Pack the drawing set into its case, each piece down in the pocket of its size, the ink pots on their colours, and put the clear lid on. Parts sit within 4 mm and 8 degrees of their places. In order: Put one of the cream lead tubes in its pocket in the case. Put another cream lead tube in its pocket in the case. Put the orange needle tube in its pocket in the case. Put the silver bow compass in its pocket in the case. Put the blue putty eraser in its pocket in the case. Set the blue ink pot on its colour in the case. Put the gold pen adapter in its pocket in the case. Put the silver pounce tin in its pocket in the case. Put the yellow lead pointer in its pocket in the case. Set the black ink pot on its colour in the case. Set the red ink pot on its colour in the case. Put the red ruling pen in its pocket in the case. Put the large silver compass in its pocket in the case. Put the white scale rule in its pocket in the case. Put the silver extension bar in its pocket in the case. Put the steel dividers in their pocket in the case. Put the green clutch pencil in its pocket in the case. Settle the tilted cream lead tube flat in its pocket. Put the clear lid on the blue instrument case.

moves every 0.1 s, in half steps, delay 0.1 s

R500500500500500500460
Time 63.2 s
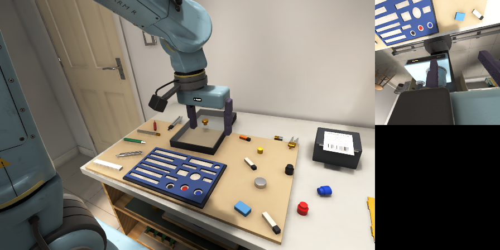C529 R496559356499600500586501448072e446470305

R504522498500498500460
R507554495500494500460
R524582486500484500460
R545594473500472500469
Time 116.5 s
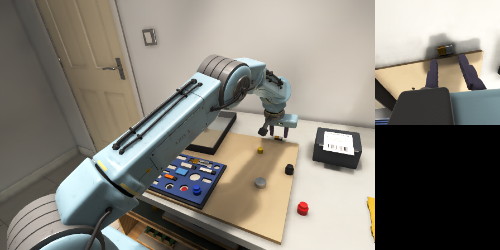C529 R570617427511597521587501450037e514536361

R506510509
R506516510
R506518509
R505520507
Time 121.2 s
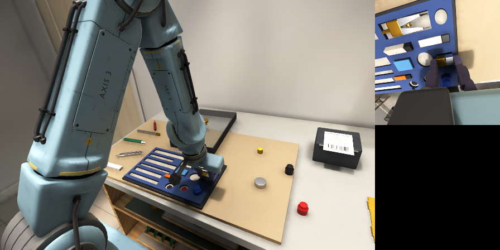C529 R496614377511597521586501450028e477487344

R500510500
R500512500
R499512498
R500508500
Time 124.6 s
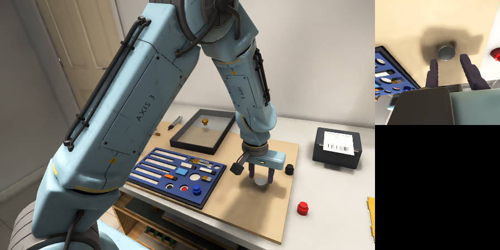C529 R534615370499600501585501448041e502498335

R502520504
R503516501
R502512499
R500506500
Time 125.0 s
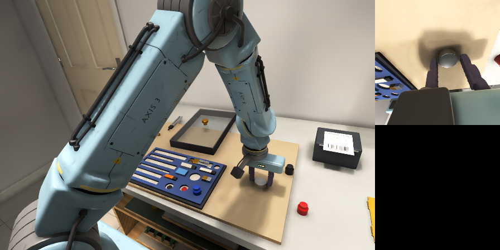C529 R535619371499600501585501448041e504501337

hold
hold
R499500498500500500460
hold
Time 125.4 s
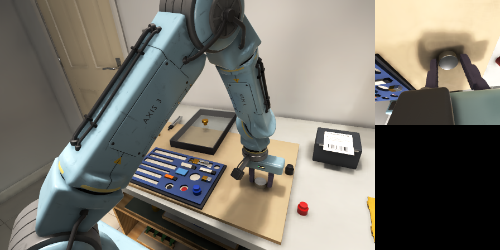C529 R535620371499600501585501448041e504501337

hold
hold
hold
hold
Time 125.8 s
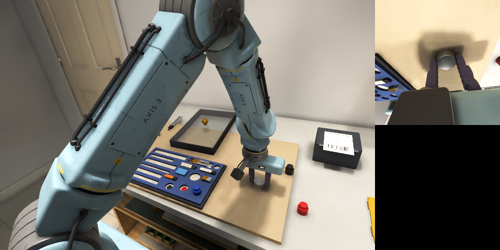C529 R535620371499600501585501448032e504501337

hold
hold
R500494500
R498484501500502500500
R487464505500508500500
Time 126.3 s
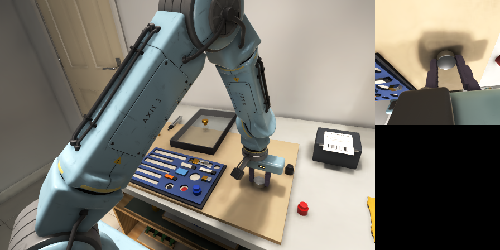C529 R535619371499600501585501448032e504501337

R470448510500514500500
R442444517500526500500
R418450522500538500500
R402470529498546501500
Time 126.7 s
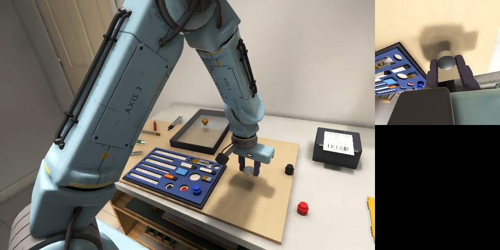C529 R525608374499600501576501435032e495493336

R393490533498552501500
R391508534500552500500
R394520530500550500500
R409534526501542502500
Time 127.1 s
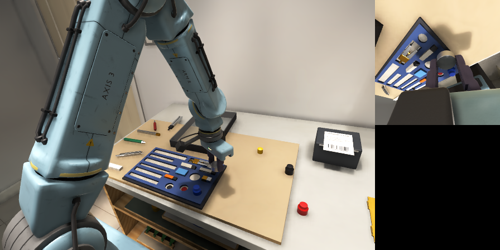C529 R502607380499600500546500411032e479487343

R430540520501532502500
R459532510500520500500
R479520506500510500500
hold
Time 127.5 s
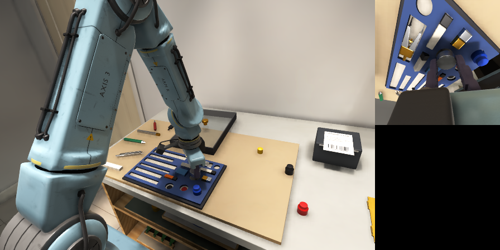C529 R489614384499600500526500403032e471490353

hold
hold
R500500500
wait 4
R500502500
R500506500
R500508500
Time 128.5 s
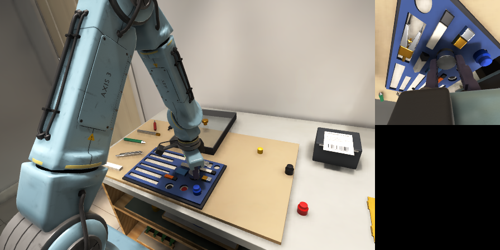C529 R488615384498600500525500403032e471490354

R500510500
R500510500
R500510500
R500506500
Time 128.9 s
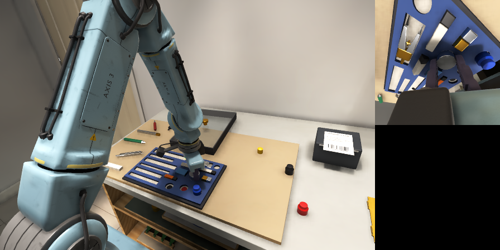C529 R489617384498600500525500403032e472492355

hold
R500502500
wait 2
R500502500500500500510
R500502500500500500503
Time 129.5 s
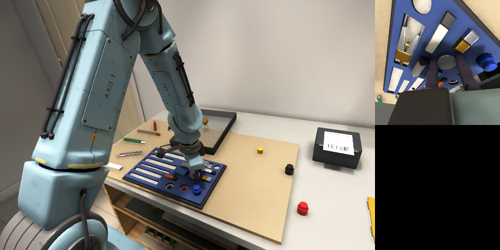C529 R488618384499600500525500403032e472492356

R500498500
R498492501
R500480500
R501466502
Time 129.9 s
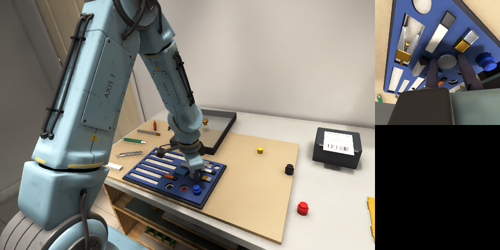C529 R488617384499600500525500403035e472492355

R508466503
R521476509
R546488518
R571496531500502500500e542518502
